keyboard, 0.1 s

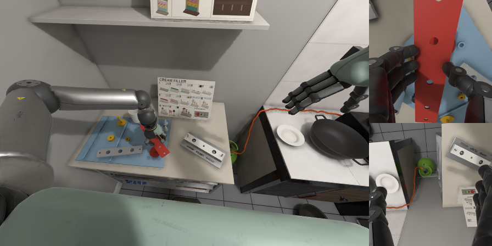R 377 248 244, 0 100 0, -99 0 10, 126, tips 0 -75 145, 23 74 147, 0 74 147, -23 74 147. L -164 640 347, 0 100 0, -79 0 -62, 34, tips 0 26 144, 23 -26 146, 0 -26 146, -23 -26 146. Base. Camera 1608, 0 80 60, 100 0 0

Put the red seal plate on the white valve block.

L> d24 r2 w2 q2 x15
